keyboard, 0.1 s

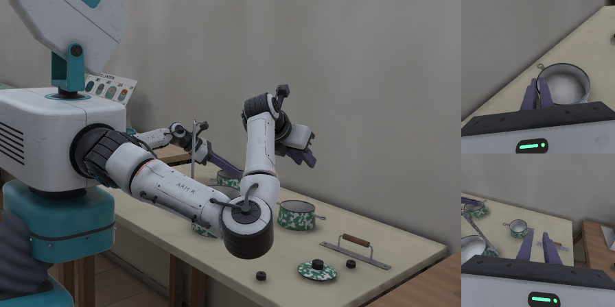R 203 331 1249, 50 57 65, 79 0 -61, 25. L 48 539 1819, 84 53 13, 8 11 -99, 9. Base. Camera 588, 1 25 97, 100 -6 0

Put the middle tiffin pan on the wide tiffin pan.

L> r8 x9
